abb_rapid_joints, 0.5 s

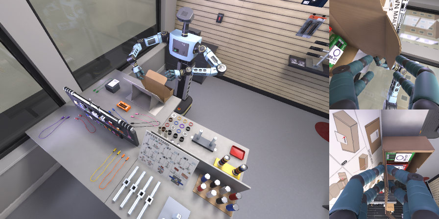R joints 72 45 -71 75 106 -76 -156, 563 -174 979, 1 56 -83, -100 0 -2, 0, tips 19 -4 131, 19 9 131, -19 8 131, -19 -4 131. L joints 44 71 -68 137 -1 -18 -100, 463 71 1059, 67 -71 -22, 30 -1 95, 42, tips 19 29 131, 19 -29 131, -19 -29 131, -19 27 131. Torso joints 732. Base. Camera 1385 678 1930, -51 -34 -79, -58 81 3
T_ROB_R: MoveAbsJ [71.5,45.1,-71.4,74.7,106.4,-75.7,-156.4], vmax, fine, tool0;
T_ROB_R: g_MoveTo 0.0;
T_ROB_R: Set_thumb [18.8,-4.1,130.7];
T_ROB_R: Set_index [18.6,8.8,130.6];
T_ROB_R: Set_middle [-18.6,8.5,130.7];
T_ROB_R: Set_ring [-18.6,-4.4,130.7];
T_ROB_L: MoveAbsJ [43.9,71.3,-67.9,136.7,-0.5,-18.3,-100.4], vmax, fine, tool0;
T_ROB_L: g_MoveTo 41.6;
T_ROB_L: Set_thumb [18.7,28.9,131.1];
T_ROB_L: Set_index [18.6,-28.9,131.3];
T_ROB_L: Set_middle [-18.6,-29.0,131.2];
T_ROB_L: Set_ring [-18.6,26.7,131.2];
Set_torso [732.1];
Set_base [0.0,0.0,0.0];

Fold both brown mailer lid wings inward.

T_ROB_R: MoveAbsJ [71.6,45.1,-71.4,74.6,106.4,-75.7,-156.3], vmax, fine, tool0;
T_ROB_R: Set_thumb [18.8,13.1,121.5];
T_ROB_R: Set_index [18.6,-18.2,114.1];
T_ROB_R: Set_middle [-18.6,-20.1,111.9];
T_ROB_R: Set_ring [-18.6,20.0,115.4];
T_ROB_L: MoveAbsJ [82.5,79.8,-88.0,125.7,97.7,-33.3,-158.3], vmax, fine, tool0;
T_ROB_L: g_MoveTo 41.9;
T_ROB_L: Set_thumb [18.7,28.7,131.1];
T_ROB_L: Set_middle [-18.6,-29.1,131.2];
T_ROB_L: Set_ring [-18.6,29.1,131.1];
